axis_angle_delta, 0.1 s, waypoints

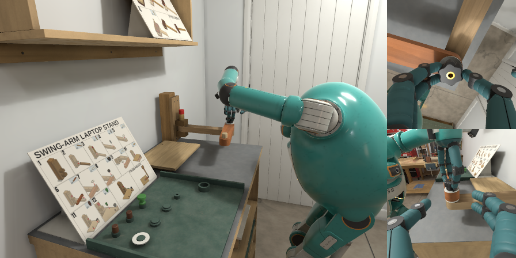R 489 -228 181, -12 98 -17, 99 12 0, 70, tips 0 -44 145, 12 42 147, -12 43 147. L 475 -116 176, 2 1 -100, 45 -89 0, 33, tips 0 26 145, 12 -24 146, -12 -24 146. Base. Camera 39 1124 510, 45 -85 -29, -89 -46 -3

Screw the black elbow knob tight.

right position: 0.0 0.0 0.0; rotation: 0.04 0.29 -0.96 0.3; gripper: 6.9; thumb: 0.0 0.0 0.0; index: 0.0 0.0 0.0; middle: 0.0 0.0 0.0
left position: 0.1 0.0 0.0; rotation: -0.50 -0.26 0.82 0.2; gripper: 3.7; thumb: 0.0 0.3 0.0; index: 0.0 -0.2 0.0; middle: 0.0 -0.2 0.0
base: 0.0 0.0 0.0
